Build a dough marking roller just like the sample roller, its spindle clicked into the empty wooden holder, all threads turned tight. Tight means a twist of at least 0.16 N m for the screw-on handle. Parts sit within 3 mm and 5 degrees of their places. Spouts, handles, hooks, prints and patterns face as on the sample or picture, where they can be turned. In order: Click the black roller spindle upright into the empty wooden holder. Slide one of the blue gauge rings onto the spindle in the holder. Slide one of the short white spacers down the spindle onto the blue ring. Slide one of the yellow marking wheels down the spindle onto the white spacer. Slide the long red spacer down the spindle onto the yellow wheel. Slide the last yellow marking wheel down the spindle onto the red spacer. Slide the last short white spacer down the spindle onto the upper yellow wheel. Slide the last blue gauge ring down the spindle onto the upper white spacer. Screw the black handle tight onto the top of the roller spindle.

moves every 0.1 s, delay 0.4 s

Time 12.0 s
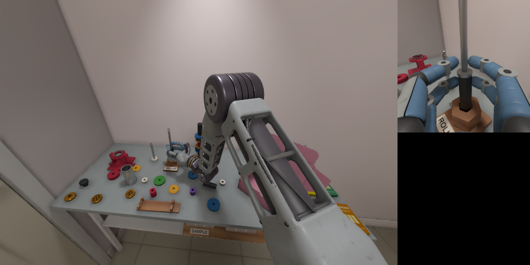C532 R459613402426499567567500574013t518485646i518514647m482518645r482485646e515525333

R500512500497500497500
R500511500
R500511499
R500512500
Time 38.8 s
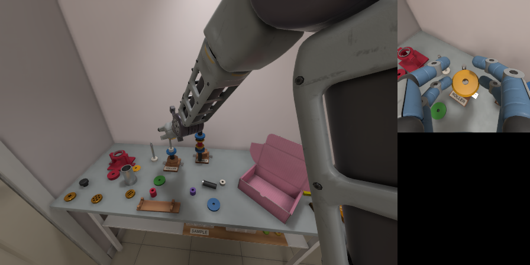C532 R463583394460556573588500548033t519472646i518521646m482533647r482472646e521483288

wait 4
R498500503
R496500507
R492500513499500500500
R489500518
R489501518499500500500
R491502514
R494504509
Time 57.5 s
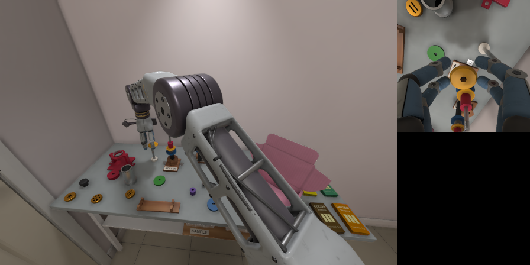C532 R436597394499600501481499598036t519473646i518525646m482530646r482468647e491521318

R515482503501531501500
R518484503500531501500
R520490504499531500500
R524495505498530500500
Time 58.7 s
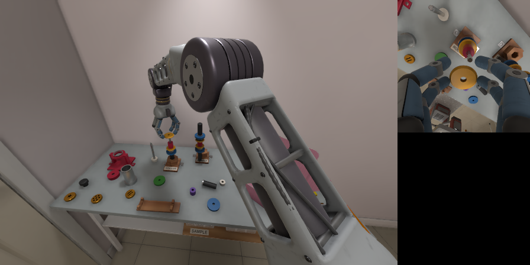C532 R460586398500600501585500552036t519473646i518525646m482530646r482468647e505509316

hold
hold
hold
hold
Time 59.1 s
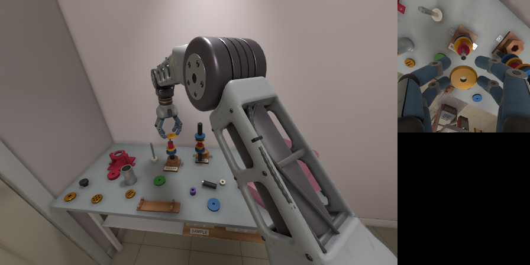C532 R461586399500600500588500547036t519473646i518525646m482530646r482468647e505509316

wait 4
R498500503
R496500507
R493501513
R492501516501500500500
R493503515
R495504510501499500500
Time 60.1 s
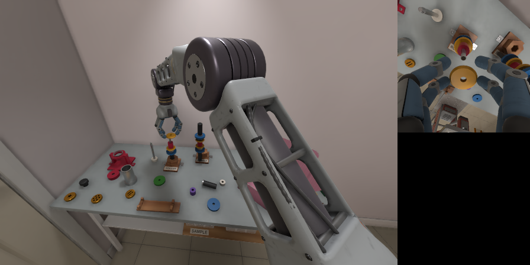C532 R460586399500600500588500548036t519473646i518525646m482530646r482468647e505511318

R497507505
R499510501
R500516500
R500522500
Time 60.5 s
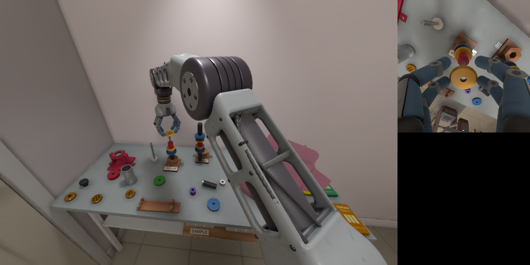C532 R458587405500600501588500548036t519473646i518525646m482530646r482468647e502517322

R500524500
R500522499
R500516500
R500509500
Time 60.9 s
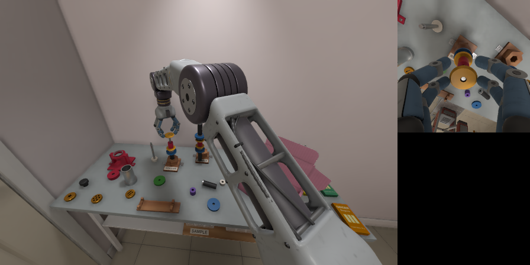C532 R457592406500600501588499548036t519473646i518525646m482530646r482468647e502519323

R500503500
hold
hold
hold
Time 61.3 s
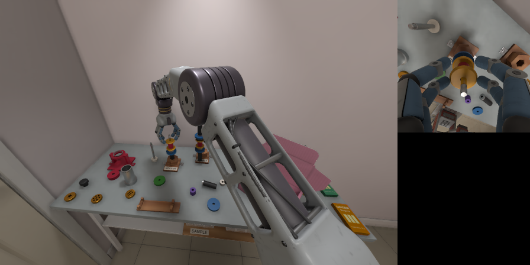C532 R457600406500600501588499548036t519473646i518525646m482530646r482468647e501520323

Rr500505499
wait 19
R500500496
R501498491t500498500i500503500m500498499r500503499
R503496483500501501500t500493501i500508501m500504500r500497500
R505494478500502502500t500489501i500513501m500508500r500492501
R511494475501503505500t500490501i500512501r500491501
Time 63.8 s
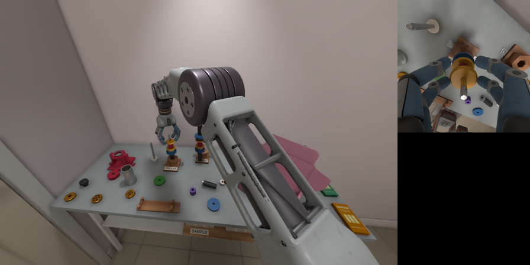C532 R457600405500600501588499548036t519473646i518525646m482530646r482469646e501519323

R519497475501506508500i500509500m500506500
R530499478502510512500t500497500i500504500r500497500
R537503482503513515500i500501500
R542504484505516516500
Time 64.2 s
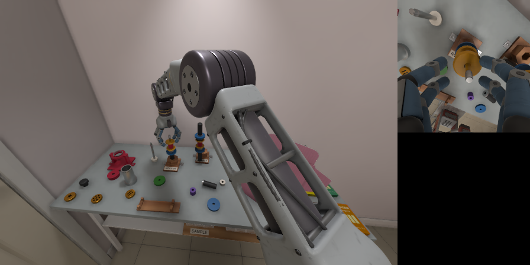C532 R459599397497600502589502546056t519464647i518536647m482536646r482464647e505510316

R544505484507518515500
R545506483509520513500
R546508482510522511500
R545513482510523507500
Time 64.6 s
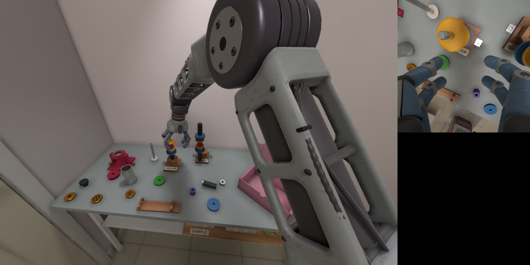C532 R473599389478597509593518531063t519461647i518539647m482539646r482462647e518495306

R545518482510523502500
R544524482510523497500
R541526483510522494500
R533524487508517493500
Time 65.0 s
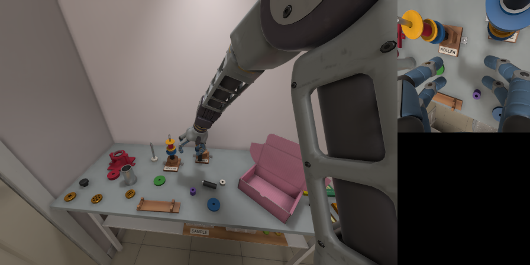C532 R491602383469590531595531505063t519461647i518539647m482539646r482462647e530485295

R525520490505512492500
R522518491503510492500
R522517491503510492500
R524520491503512489500
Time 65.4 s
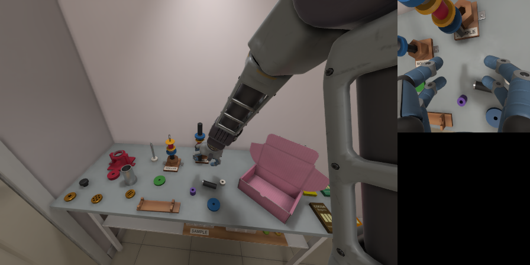C532 R508612377486586550594527481063t519461647i518539647m482539646r482462647e532483291

R529525489503513485500
R526526490502512485500
R520523492501509487500
R511518496500506492500
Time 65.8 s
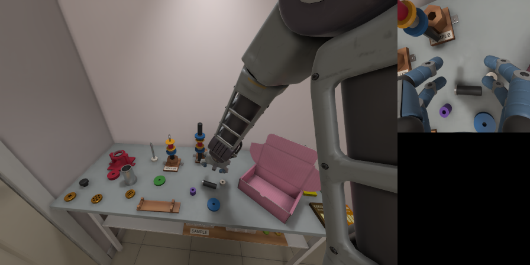C532 R518619373504584554593517467063t519461647i518539647m482539646r482462647e529485294

R505513498500503496500
hold
R500502500
hold
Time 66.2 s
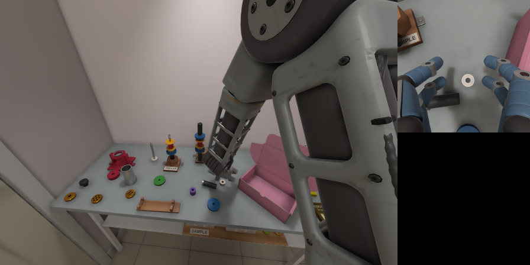C532 R527628370526580553589501455063t519461647i518539647m482539646r482462647e523491302

hold
R500504500t500503500i500497500m500497500r500503500
R500508500t500506500i500494500m500494500r500506500
R500513500t500510500i500491500m500490500r500510500
R500516500t500511500i500489500m500489500r500511500
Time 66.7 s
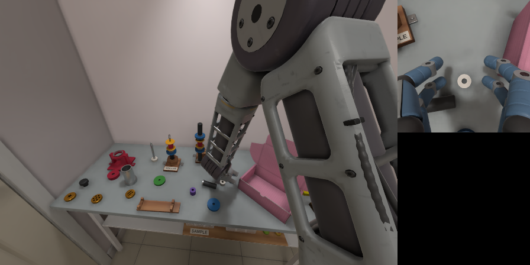C532 R527630369527580553589500454063t519461647i518539647m482539646r482462647e522492304

R500514500t500512500i500488500m500488500r500512500
R500509500t500511500i500488500m500488500r500512500
Rt500503499i500496499m500496499r500504499
Rt500507498i500491498m500491498r500510498
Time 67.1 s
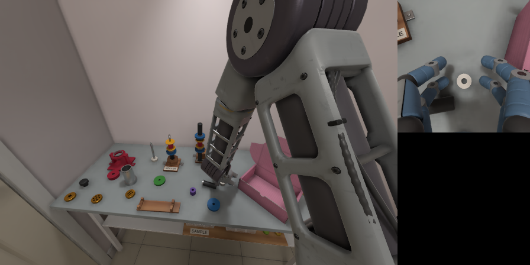C532 R528635369527580553589500454046t519470647i518532647m482530646r482470647e521495308

Rt500503500i500498500m500499500r500502500
Rt500501500i500499500r500501500
Rt500501499i500497499m500495498r500506498
Rt500505498i500491497m500489497r500511496
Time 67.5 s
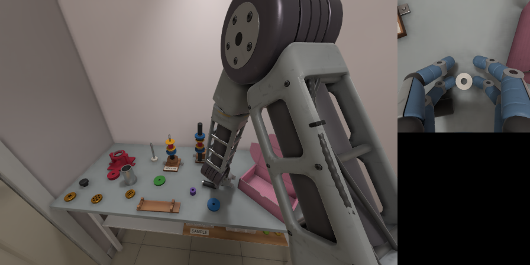C532 R528637370527580553589500454027t519479646i518522646m482521646r482479646e520497310

Rt500507497i500489496m500487495r500513495
Ri500492497m500488496r500512496
R499496500t500502499
R498491500i500499500
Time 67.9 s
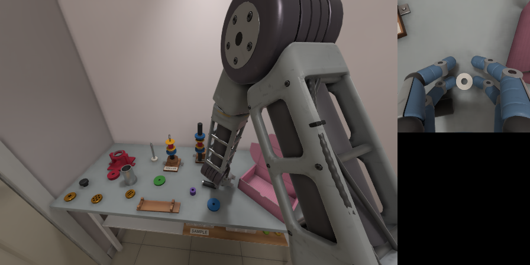C532 R528637370527580553589500454018t519483645i518517645m482521646r482480646e520497310

R494483503501497502500
R489477506502495505500
R481472510504491509500
R473470514504488512500
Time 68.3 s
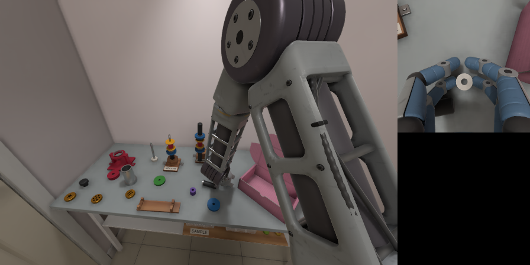C532 R527635370527580553589500454006t519488643i518509642m482520646r482481646e520496308

R467469517504485512500
R463468519503484511500
R461467520502483508500
R460465521502482505500
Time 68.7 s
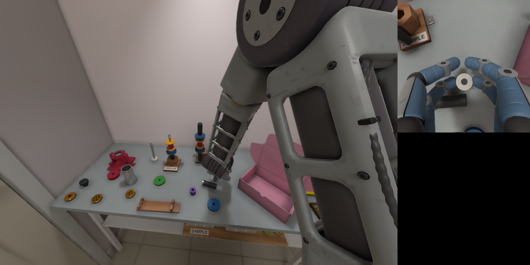C532 R519625374512580559593512465006t519487643i518509643m482520646r482481646e525489300

R458465521502482501500
R457465521502482499500
R455465522502482497500
R456464523503483496500
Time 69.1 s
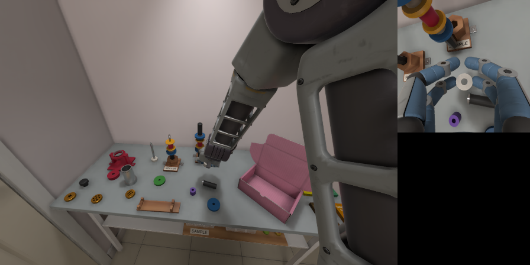C532 R503611382488577562597524489006t519487643i518509643m482520646r482481646e528484293

R455463522503483495500
R455465522503483495500
R455470521503484493500
R458478520502485492500
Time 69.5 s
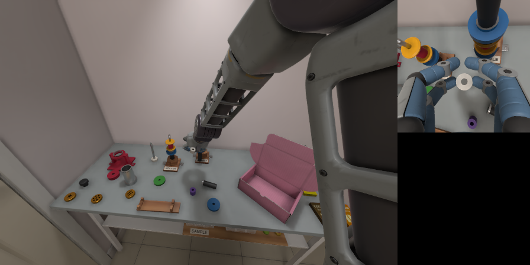C532 R485596391476576560597520514006t519487643i518509643m482520646r482481646e526483290

R463487518501486492500
R470495515501489492500
R478500510501492493500
R487501506500496496500
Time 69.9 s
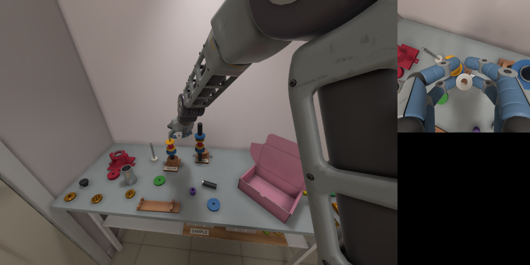C532 R468584400470577556593509536006t519487643i518509643m482520646r482481646e521486293

R494501503500498498500
R498500501
hold
hold
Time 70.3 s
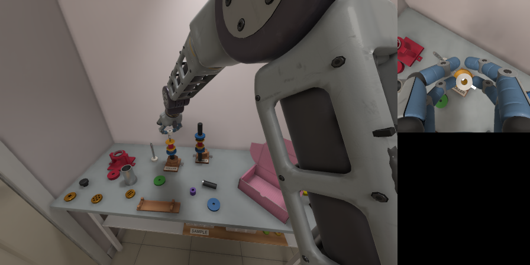C532 R458583404472580553588500547006t519487643i518509643m482520646r482481646e516490297

hold
R500501500
R500502501
R500505501500500501500
R500508501
R500513500
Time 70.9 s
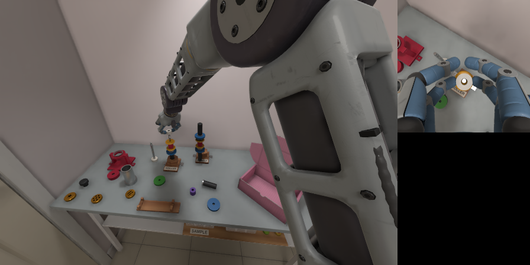C532 R458583405472580553588499548006t519487643i518509643m482520646r482481646e515490298

R499518500
R500522500
R500522499
R500516499
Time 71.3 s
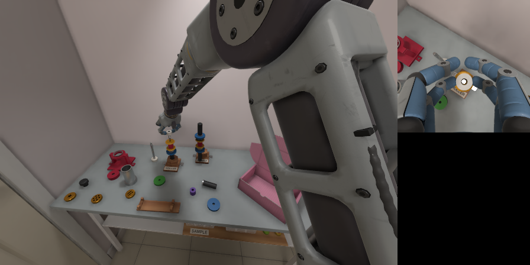C532 R458585405471580553588500548006t519487643i518509643m482520646r482481646e515491299

R500510500
hold
R500501500
hold
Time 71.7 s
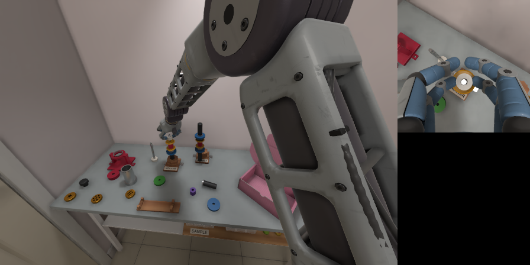C532 R457594405471580553588500548006t519487643i518509643m482520646r482481646e513494302

hold
R502500497i500501501m500489497r500511497
R505498492t500490503i500510503m500499500r500501500
R509497485t500473504i500529505m500518502r500481502
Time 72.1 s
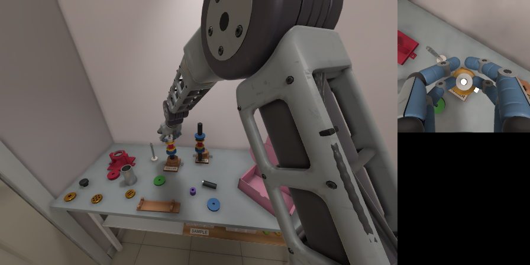C532 R457595405471580553588500548006t519487643i518509643m482520646r482481646e513494302

R513496479t500462503i500540503m500532501r500468501
R519500473499500499500t500469500i500535501m500532500r500468500
R524505468498501499500t500483499m500521499
R528513465497502498500m500509499
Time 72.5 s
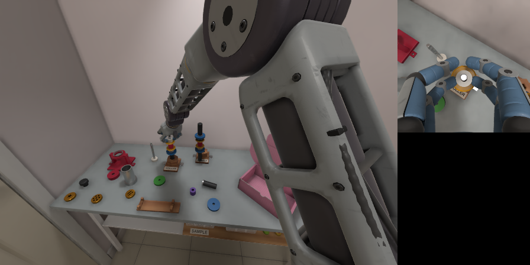C532 R459595402471580553588500548025t519478646i518518645m482521646r482479646e514492300

R531519464496502498500
R533524465495502497500
R534525465495503497500
R534525464495503498500
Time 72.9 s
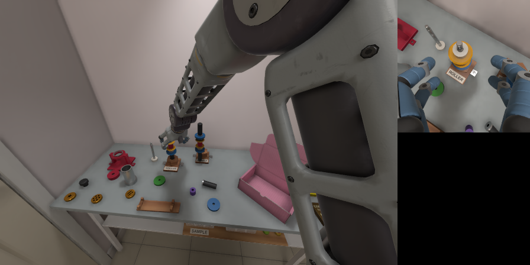C532 R468597389473581552588500547088t519448647i518552647m482552647r482449647e519486293

R534524464495503498500
R535524465494503497500
R535525465494504497500
R534525464494504497500
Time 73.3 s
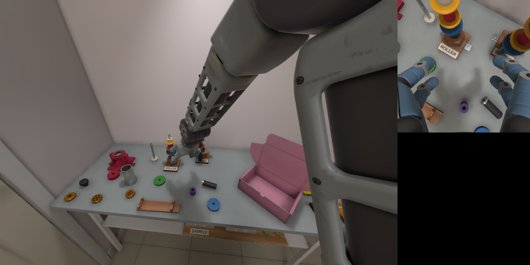C532 R482607374477585547590500543090t519447647i518553647m482553647r482448646e523483288

R534524465494504498500
R533525466494504498500
R531526469494504498500
R525524475495503498500
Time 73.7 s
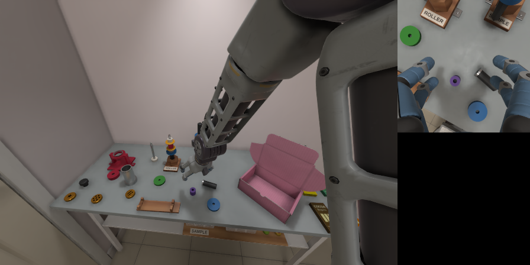C532 R496618359482589542592500539090t519447647i518553647m482553647r482448646e527482287

R519521482496503498500
R511517489
R505511495
R501506498
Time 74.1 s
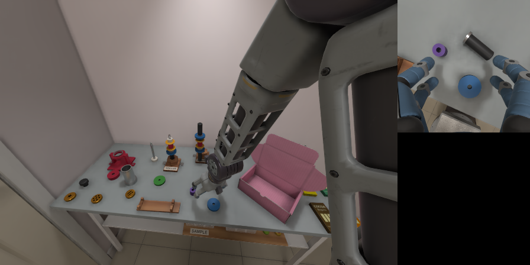C532 R508628346487593535594500534090t519447647i518553647m482553647r482448646e528483290

hold
hold
hold
R500502500t500504500i500498500m500498500r500502500
